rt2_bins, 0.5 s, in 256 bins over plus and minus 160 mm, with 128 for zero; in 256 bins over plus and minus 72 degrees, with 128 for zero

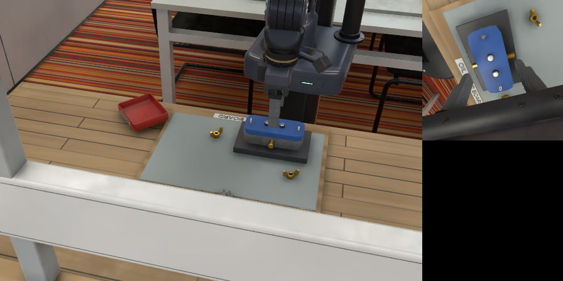R 493 82 945, 1 0 -100, 99 14 1, 72. Camera 1337 274 1544, -73 -29 -62, -37 93 0

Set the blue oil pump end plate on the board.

0 129 128 105 128 128 128 89
